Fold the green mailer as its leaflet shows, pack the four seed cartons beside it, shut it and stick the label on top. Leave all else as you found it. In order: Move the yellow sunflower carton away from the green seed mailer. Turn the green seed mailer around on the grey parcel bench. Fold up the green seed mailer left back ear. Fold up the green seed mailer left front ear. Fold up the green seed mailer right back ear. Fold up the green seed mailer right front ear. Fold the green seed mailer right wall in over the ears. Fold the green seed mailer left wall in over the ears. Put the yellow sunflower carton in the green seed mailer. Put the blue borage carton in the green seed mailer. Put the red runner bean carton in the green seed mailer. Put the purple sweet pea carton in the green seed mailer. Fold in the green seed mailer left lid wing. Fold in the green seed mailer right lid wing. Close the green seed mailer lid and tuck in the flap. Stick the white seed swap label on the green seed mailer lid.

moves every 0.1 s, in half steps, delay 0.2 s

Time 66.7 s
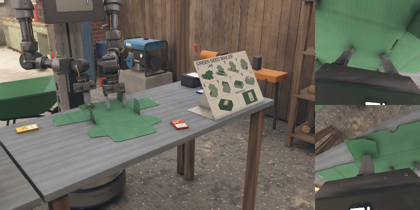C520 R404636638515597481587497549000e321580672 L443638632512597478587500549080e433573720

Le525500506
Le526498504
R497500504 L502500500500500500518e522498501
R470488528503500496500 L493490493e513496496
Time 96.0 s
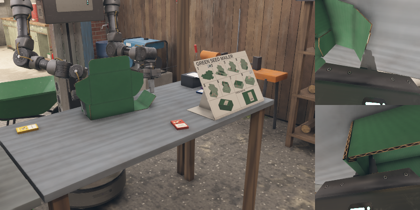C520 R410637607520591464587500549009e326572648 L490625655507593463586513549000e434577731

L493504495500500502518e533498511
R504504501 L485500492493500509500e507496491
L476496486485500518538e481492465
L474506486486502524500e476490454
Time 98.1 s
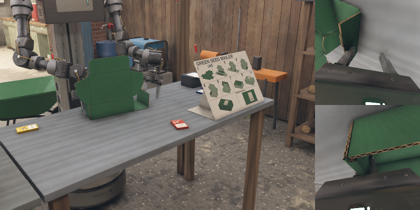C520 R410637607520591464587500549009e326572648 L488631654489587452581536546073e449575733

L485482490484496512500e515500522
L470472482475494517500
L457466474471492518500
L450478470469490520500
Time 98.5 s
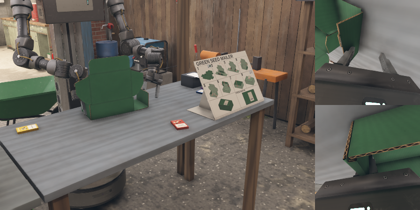C520 R410637607520591464587500549009e326572648 L487629654487584448580540545073e456575739

L448494470466488523497
L453514473466488523500
L463526478469488522493
L472522484477490517500
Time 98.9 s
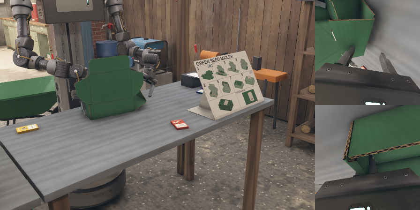C520 R410637607521591464587500549009e326572648 L478625649480569431570560540070e448577740

L478508487486492510496
L478490487495498503500
L478476485505502497497
L476470482514506490500
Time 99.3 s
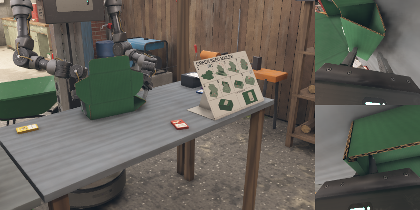C520 R410637607520591464587500549009e326572648 L472628645478554419559574533059e442579741

L473474480523510483496
L469478479531514478500
L469482477536516475500
L467488477538514475500
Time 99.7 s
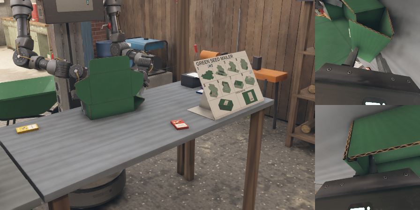C520 R410637607520591464587500549009e326572648 L467623642479561424564568536052e438579739

L467492477536512477495
L469496477529508478500
L473502480519504481495
L480510485511500479500
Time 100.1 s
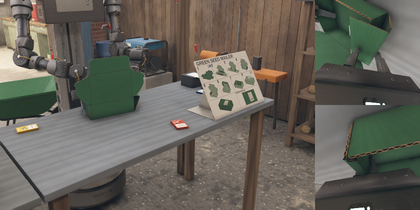C520 R410637607520591464587500548009e326572648 L461620638484580443577547544047e438577732

L489520492507500479500
L496530497509500479500
L503536496511500479500
L505540493511500477500
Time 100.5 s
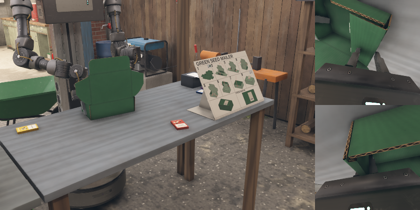C520 R410637607520591464587500549009e326572648 L456621635495587451583531546043e440577733

L506544489512500473500
L506546489510500473500
L508548489508498473483
L509536493505498480500
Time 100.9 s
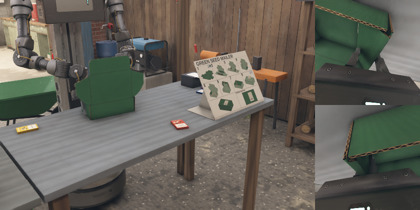C520 R410637607520591464587500549009e326572648 L456629633511590459587511548043e452575732

L512518500503500490470
L513502506
L509498505
L508498503
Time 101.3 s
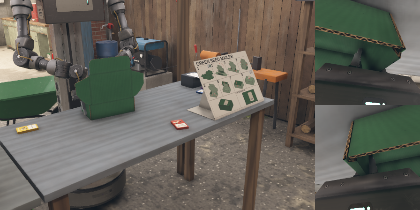C520 R410637607520591464587500549009e326572648 L458635633522590462587500549024e455573730

L508498503500500500493
R502506500 L508500503500500500493
L504500501500500500495
L504500501500500500495
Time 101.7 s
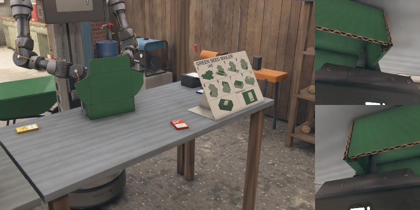C520 R410637607521591464587500549009e326572648 L460635634521590462587500549010e456573731

hold
L502504498
L502512498
L502518500
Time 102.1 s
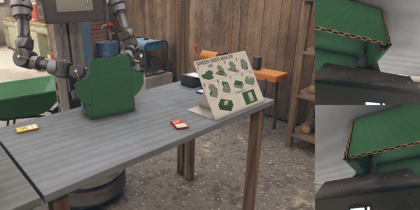C520 R410637607521591464587499549009e326572648 L460635634522590462587500549009e456573731

L502524500498500500510
L502524500498500500500
hold
L504510499
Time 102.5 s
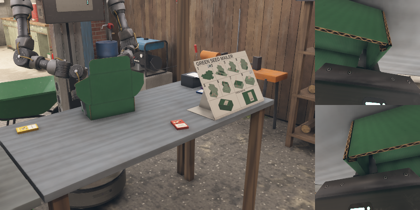C520 R410637607520591464587500549009e326572648 L460635634521590462587500549009e456573731

L504494499
L504488499498500500491
L502490498
L500500500
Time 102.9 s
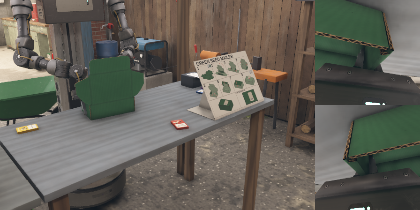C520 R410637607520591464587500549009e326572648 L460636634521590462587500549019e456573731

L500510500
L502516500500500500497
L500520500
L500528500
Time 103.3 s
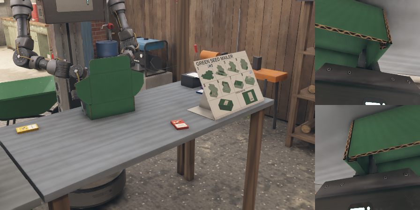C520 R410637607521591464587500549009e326572648 L460635634521590461587501549010e456573732

L500536500
L500540500
L500546502
L500548502
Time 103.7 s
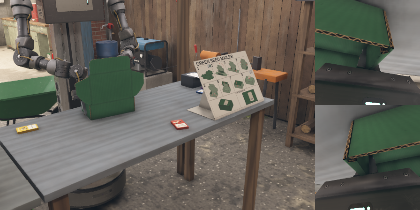C520 R410637607520591464587500549009e326572648 L461636634522589461587500549009e456573731

L502550502
hold
hold
L502548500
